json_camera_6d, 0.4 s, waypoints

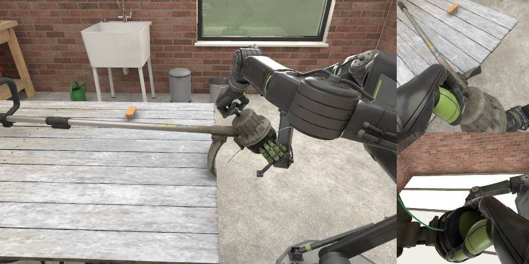R 204 34 911, -67 -66 -35, 10 38 -92, 95, tips 14 -7 124, 22 102 125, 3 102 125, -13 101 122, -28 96 107. L 130 -59 876, 43 67 60, 83 -4 -56, 0, tips 21 -44 80, 17 -49 125, 6 -43 74, -10 -40 66, -22 -39 60. Camera 620, 0 -85 -52
{"right": {"position": [0.204, 0.034, 0.911], "rotation": [-0.738, 0.648, 0.189, 0.103, 0.384, -0.918], "gripper": 0.095, "thumb": [0.014, -0.007, 0.124], "index": [0.022, 0.102, 0.125], "middle": [0.003, 0.102, 0.125], "ring": [-0.013, 0.101, 0.122], "little": [-0.028, 0.096, 0.107]}, "left": {"position": [0.130, -0.059, 0.876], "rotation": [0.350, -0.742, 0.571, 0.831, -0.035, -0.555], "gripper": 0.000, "thumb": [0.021, -0.044, 0.080], "index": [0.017, -0.049, 0.125], "middle": [0.006, -0.043, 0.074], "ring": [-0.010, -0.040, 0.066], "little": [-0.022, -0.039, 0.060]}}

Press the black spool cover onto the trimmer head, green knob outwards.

{"right": {"position": [0.196, 0.026, 0.908], "rotation": [-0.747, 0.639, 0.183, 0.103, 0.384, -0.918], "gripper": 0.079, "thumb": [0.014, -0.002, 0.125], "index": [0.022, 0.100, 0.126], "middle": [0.003, 0.101, 0.125], "ring": [-0.013, 0.101, 0.122], "little": [-0.028, 0.096, 0.107]}, "left": {"position": [0.135, -0.054, 0.879], "rotation": [0.354, -0.739, 0.573, 0.823, -0.045, -0.567], "gripper": 0.000, "thumb": [0.022, -0.045, 0.080], "index": [0.017, -0.046, 0.124], "middle": [0.006, -0.043, 0.074], "ring": [-0.010, -0.040, 0.067], "little": [-0.022, -0.039, 0.060]}}
